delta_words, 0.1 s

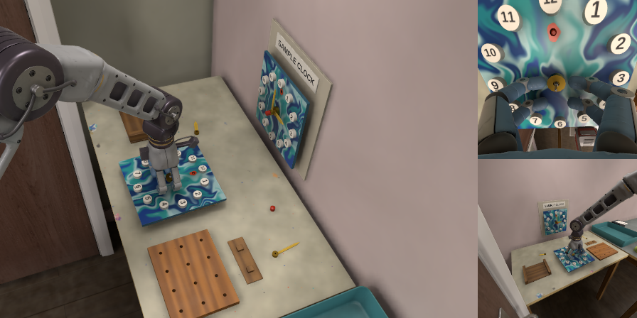R -129 889 740, -1 100 0, 38 0 -92, 30, tips 19 -23 131, 18 23 130, -18 23 131, -18 -23 131. Base. Camera 1723, 5 73 68, 100 -7 0

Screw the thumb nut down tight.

R right 7 near 7 ccw 33 open 1t500500500i500500500m500500500r500500500 B500500500
